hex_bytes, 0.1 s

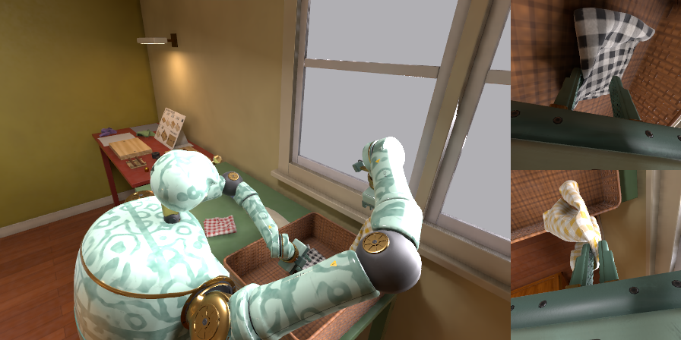R 348 441 625, 25 95 18, 75 -31 58, 9. L 182 772 791, 50 77 40, 61 -64 47, 40. Base. Camera 819, 0 43 90, 100 0 0

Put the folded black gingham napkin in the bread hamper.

800800800800800800F268057BF7BF8097FF801A38800800800
